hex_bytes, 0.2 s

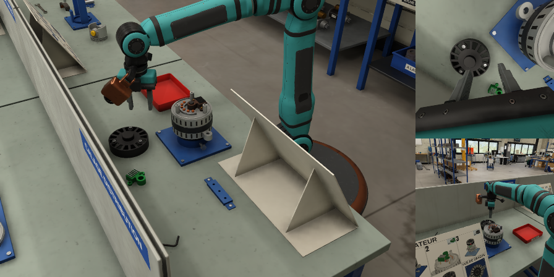R -217 738 1126, 0 100 0, 100 0 -6, 51. Base. Camera 894, 0 61 79, 100 1 0

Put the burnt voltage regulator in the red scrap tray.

8509316B680080199D899800800800
